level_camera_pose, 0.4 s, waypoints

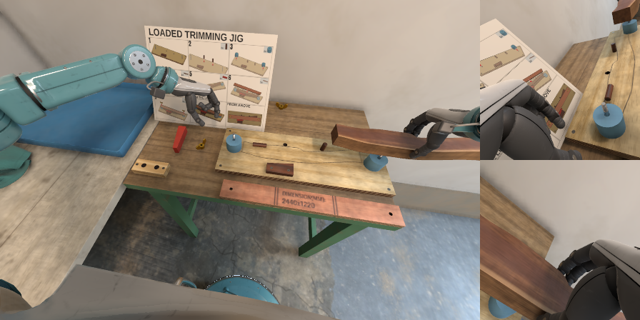R 437 360 303, 2 100 2, 31 -3 95, 48, tips 16 17 124, 24 83 125, 6 76 125. L -95 387 431, 23 95 -19, -79 7 -60, 21, tips 15 -22 125, 15 -72 125, 6 -43 74. Base. Camera 489, 0 82 58, 100 0 0
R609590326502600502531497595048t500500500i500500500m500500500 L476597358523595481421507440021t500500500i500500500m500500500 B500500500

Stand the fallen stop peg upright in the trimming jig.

R609590326502600502531497595033t503534490i498479497m501488497 L493596353541589481452503412021
